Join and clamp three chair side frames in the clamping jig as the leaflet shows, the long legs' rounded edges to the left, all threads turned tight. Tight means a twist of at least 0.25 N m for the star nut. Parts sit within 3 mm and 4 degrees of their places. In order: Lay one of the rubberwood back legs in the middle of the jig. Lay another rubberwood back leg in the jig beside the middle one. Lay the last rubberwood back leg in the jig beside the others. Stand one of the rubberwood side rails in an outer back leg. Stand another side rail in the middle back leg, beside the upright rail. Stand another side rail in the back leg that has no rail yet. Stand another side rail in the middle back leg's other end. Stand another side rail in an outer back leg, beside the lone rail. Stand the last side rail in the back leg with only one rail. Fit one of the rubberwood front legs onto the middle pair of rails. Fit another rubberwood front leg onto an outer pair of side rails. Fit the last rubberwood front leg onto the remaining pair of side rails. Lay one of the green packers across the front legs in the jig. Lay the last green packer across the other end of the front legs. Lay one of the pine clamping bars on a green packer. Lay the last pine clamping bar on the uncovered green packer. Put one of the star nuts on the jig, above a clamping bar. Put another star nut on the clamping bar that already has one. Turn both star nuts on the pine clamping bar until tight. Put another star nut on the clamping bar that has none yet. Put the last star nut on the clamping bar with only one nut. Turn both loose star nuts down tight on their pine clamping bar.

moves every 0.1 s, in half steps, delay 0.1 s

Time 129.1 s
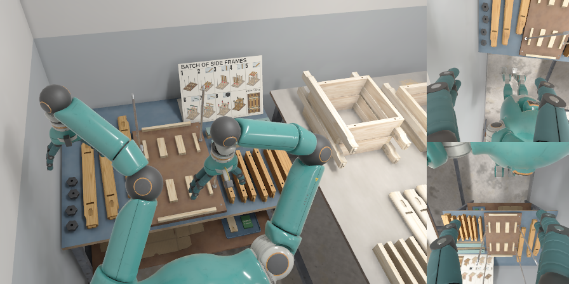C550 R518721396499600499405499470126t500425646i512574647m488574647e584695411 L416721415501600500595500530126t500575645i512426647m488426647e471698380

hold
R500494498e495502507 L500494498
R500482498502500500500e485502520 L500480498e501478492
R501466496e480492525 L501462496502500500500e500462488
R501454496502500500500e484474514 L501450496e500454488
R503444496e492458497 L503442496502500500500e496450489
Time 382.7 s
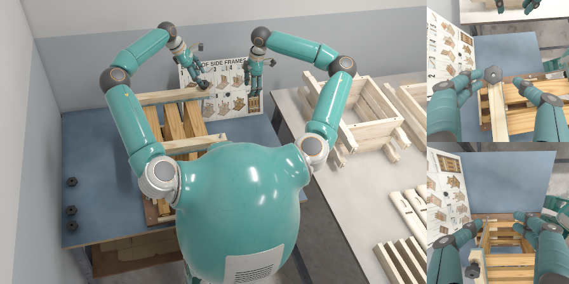C550 R551744530496600498529499404053t500465646i512534647m488534647e620692499 L502737533553585503510497401052t500535645i512466646m488466647e437690464

R405464515498482508500 L409488444489494518500e456472452
R403466517501478502500 L405490443487492517500e457474448
R404470519505476495500 L405494443485490517500e459480448
R403476515506478493500 L405500443485486519500e461484449
R407486509506482493500 L407504442485482519500e464488448
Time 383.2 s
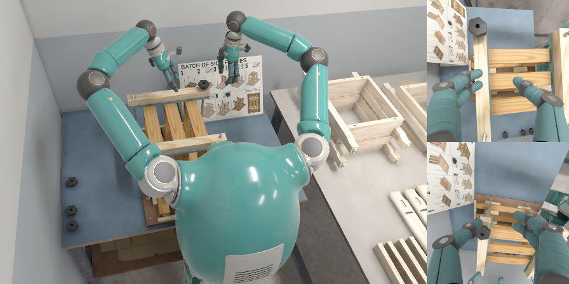C550 R523734536494600497548500412053t500464646i512535647m488535647e589688504 L474734517537593496519488403052t500535645i512466646m488466647e423682448

R424496508506486493500 L410512440485480519500e464492448
R443500504505490495500 L412518439485478519500e466494446
R467524502 L414534439484476521500
R485526502502498499500 L418534442486476521500
R498524501 L419542445488482522500
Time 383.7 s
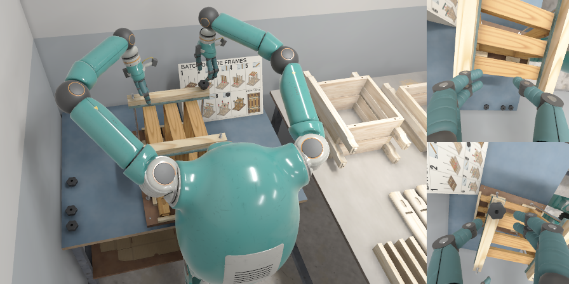C550 R507734537499600499556500417053t500464646i512535647m488535647e573689502 L452739502524597490539482410052t500535645i512466646m488466647e415682436

L416548448490486522500
L417554452492490523500e480510466
L420560459493492521500e483512471
L422566466495496519500e482518475
L423572470496496517500e484522483
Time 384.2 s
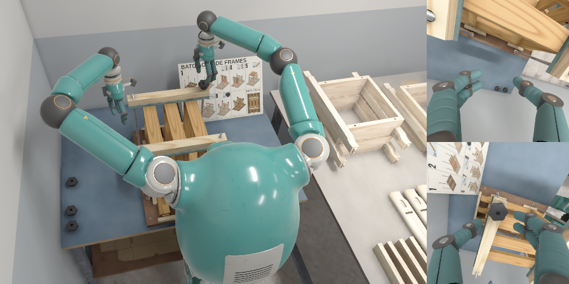C550 R507737537500600500557500418053t500464646i512535647m488535647e572690502 L429753488506599484554483417052t500535645i512466646m488466647e408685426

L424576473496496516500
L427574478499496514500
L427580478499494512500
L429582480499494512500
L429584480499494512500
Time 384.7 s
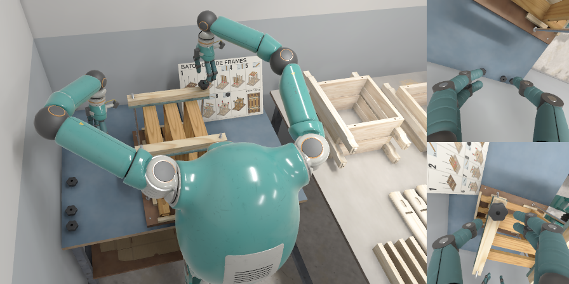C550 R507737537500600500557500418053t500464646i512535647m488535647e573690502 L409773481493598481559488420052t500535645i512466646m488466647e404692422

L430582482501494513500e493524504
L430584482501494513500e495526511
R500500500 L432584483501494511500e495530513
L432584483501494511500e494538515
L432586483501496511500e491550512
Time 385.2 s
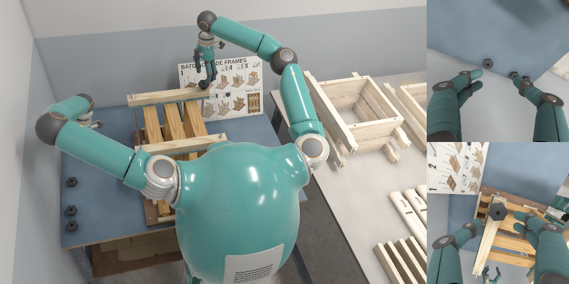C550 R507737537500600500557500418053t500464646i512535647m488535647e573690503 L387798475483596480565495424052t500535645i512466646m488466647e401702425

L437580486502496509500
L446576486502496509500
L465564493502496507500
L484552498
L496530501
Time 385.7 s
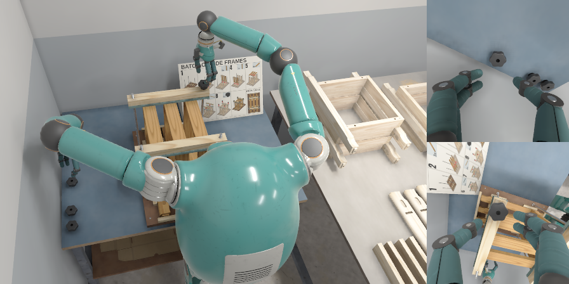C550 R507737537500600500557500418053t500464646i512535647m488535647e573690503 L374817472478595479568500427052t500535645i512466646m488466647e401712429

hold
hold
hold
R502520500 L501520496
R505540503 L501540494498498500500
